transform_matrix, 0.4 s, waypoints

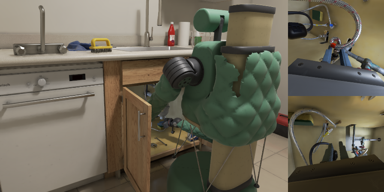R 723 -130 119, 91 24 -32, -32 93 -20, 20. L 927 89 196, 0 -59 -81, 2 81 -59, 25. Base. Camera -734 949 906, 82 -51 -28, -52 -85 1
right matrix: -0.250 -0.317 0.915 0.723 -0.282 0.928 0.245 -0.130 -0.926 -0.197 -0.321 0.119; gripper: 0.020
left matrix: -1.000 0.023 0.004 0.927 0.017 0.810 -0.586 0.089 -0.016 -0.585 -0.811 0.196; gripper: 0.025
base: 0.000 0.000 0.000

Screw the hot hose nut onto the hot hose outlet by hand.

right matrix: -0.250 -0.317 0.915 0.723 -0.282 0.928 0.244 -0.129 -0.926 -0.197 -0.321 0.119
left matrix: -1.000 0.017 0.016 0.927 0.010 0.922 -0.387 0.089 -0.021 -0.386 -0.922 0.196; gripper: 0.009
base: 0.001 0.000 0.001
